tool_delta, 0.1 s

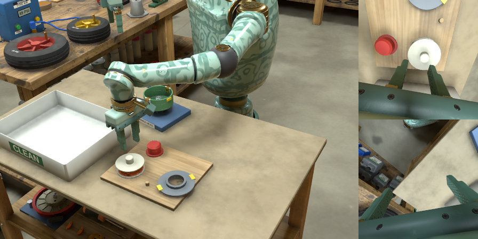R -272 585 1575, 0 100 0, 40 0 -92, 110. L -174 722 990, 1 100 1, -66 1 -75, 40. Base. Camera 826, -2 55 83, 100 4 0

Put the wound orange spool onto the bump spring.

R500500500 L507513513498501500500 B500500500
